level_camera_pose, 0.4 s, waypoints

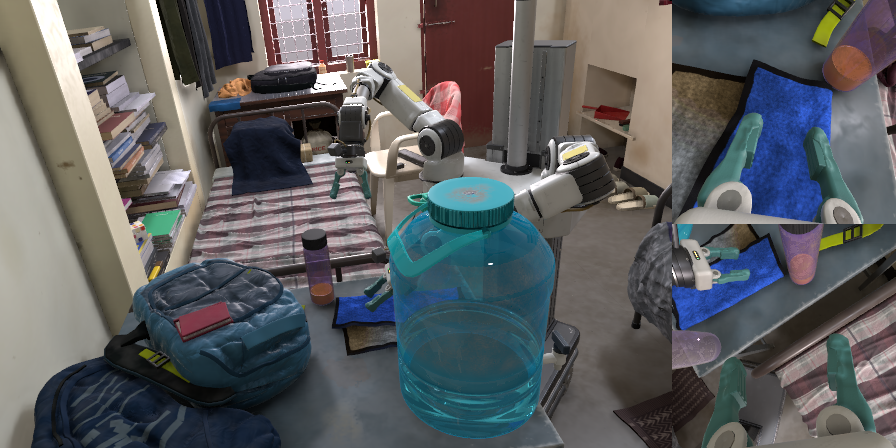R -18 512 1163, -12 85 -51, -97 0 24, 72. L 9 674 944, -76 64 -1, -1 0 100, 38. Camera 717, -5 45 89, 99 11 0
R495628541488585449403500524072 L502669486424564499499500600038

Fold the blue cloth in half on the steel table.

R495628541488585449403501524072 L511671487425565512515499599039
